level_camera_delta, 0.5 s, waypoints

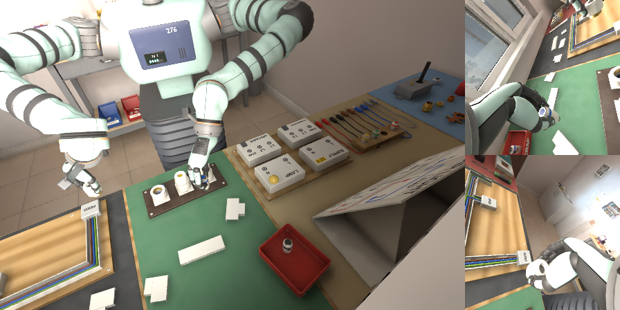R -385 422 365, 0 100 0, -92 0 40, 28, tips 14 18 104, 18 58 105, 3 59 105. L -114 444 389, 1 100 0, 32 -1 95, 15, tips 13 -26 105, 18 -54 105, 3 -53 105. Base. Camera 584, -6 69 72, 100 9 0

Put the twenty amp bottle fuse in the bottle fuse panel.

R500500500500500500486t501520494i499488497m500493498 L365507539500530500486t500489497i499506498m500505498 B500500500
